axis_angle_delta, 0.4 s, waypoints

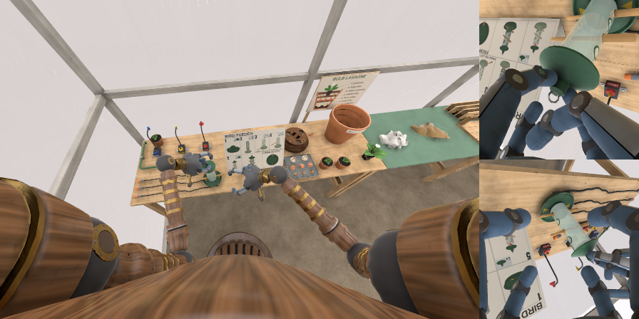R 477 21 222, 23 63 -74, 25 70 67, 101, tips 0 -60 179, 60 0 179, 0 61 179, -60 0 179. L 574 219 220, 45 -45 -78, -56 54 -63, 0, tips 0 -34 122, 19 2 181, 0 -47 179, -18 2 180. Base. Camera 103 2 1061, 52 2 -85, 3 -100 0

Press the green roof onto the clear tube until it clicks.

right position: 0.0 0.0 0.0; gripper: 10.1; thumb: 0.0 -0.1 0.1; index: 0.0 0.0 0.0; middle: 0.0 0.0 0.0; ring: 0.0 0.0 0.0
left position: -0.2 0.0 -0.2; rotation: 0.50 0.86 -0.01 0.5; thumb: 0.0 0.0 0.0; index: -0.9 0.6 -0.5; middle: 0.0 -0.6 0.0; ring: 0.4 0.5 -0.5
base: 0.0 0.0 0.0
